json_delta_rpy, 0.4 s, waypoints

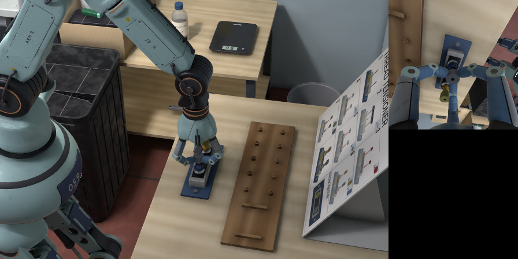R 420 6 74, 0 -1 -100, -97 24 0, 19, tips 0 -19 132, 15 9 132, -15 8 132. Base. Camera 718 -1069 1182, -20 71 -67, 97 24 -4

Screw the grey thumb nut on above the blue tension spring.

{"arm": {"position": {"x": -0.3, "y": -0.4, "z": -4.4}, "grip": 0.03, "thumb": {"thumb_x": 0.0, "thumb_y": 2.4, "thumb_z": -1.3}, "index": {"index_x": -4.4, "index_y": -2.3, "index_z": -2.4}, "middle": {"middle_x": 4.0, "middle_y": -3.3, "middle_z": -2.6}}, "base": {"forward": -0.1, "left": -0.2, "turn_left": 0.0}}
